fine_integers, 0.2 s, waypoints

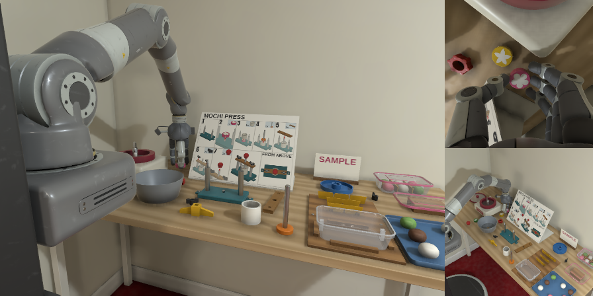R 742 129 53, 2 0 -100, 84 54 2, 40, tips 0 -30 175, 30 26 177, 0 33 178, -30 27 177. Base. Camera -242 -390 355, 93 31 -21, 32 -95 1
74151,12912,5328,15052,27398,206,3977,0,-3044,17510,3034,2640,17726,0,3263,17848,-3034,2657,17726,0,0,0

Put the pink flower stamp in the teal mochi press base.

73348,12647,9495,14967,26804,794,2495,0,-2502,17398,3034,2575,17718,0,2515,17710,-3034,2580,17724,-18,0,-1
